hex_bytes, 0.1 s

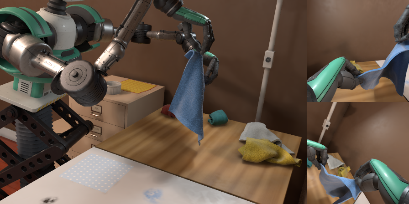R 147 156 942, 22 97 -1, 97 -22 1, 0, tips 15 49 121, 21 55 125, 4 54 124, -13 51 122, -28 52 110. L 196 277 1075, -15 73 -67, -90 17 40, 0, tips 15 -38 125, 21 -52 126, 4 -51 126, -12 -47 121, -27 -49 109. Base. Camera 670, 2 33 94, 100 -7 0

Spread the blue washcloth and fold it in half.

7F87C28278118017F7FFF8008008008008008008008008008008008008008008008028147BA7DE76683AFEC800800800800800800800800800800800800800800800800800800
